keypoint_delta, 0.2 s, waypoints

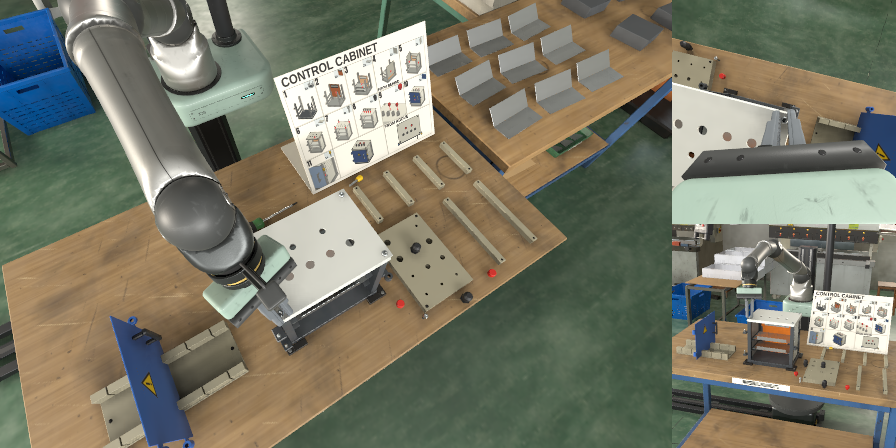R -76 511 121, 29 93 -24, -64 0 -77, 10. Base. Camera 750, 2 88 47, 100 -2 0

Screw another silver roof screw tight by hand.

R520500513456500457456500491 B500500500
